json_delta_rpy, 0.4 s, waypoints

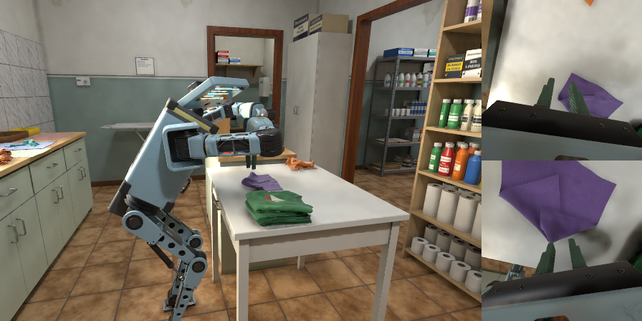R 389 -103 927, 0 0 -100, 49 -87 0, 27. L 546 100 957, 1 0 -100, 25 -97 0, 29. Base. Camera 7 -1365 1291, 24 94 -25, 97 -25 1

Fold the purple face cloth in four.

{"right": {"position": {"x": 44.3, "y": -31.8, "z": 3.7}, "rotation": {"roll": 0.2, "pitch": 0.1, "yaw": 21.6}}, "left": {"position": {"x": -4.1, "y": -12.2, "z": -9.4}, "rotation": {"roll": -0.3, "pitch": 0.2, "yaw": 27.2}, "grip": 0.27}, "base": {"forward": 0.1, "left": 0.0, "turn_left": 0.0}}
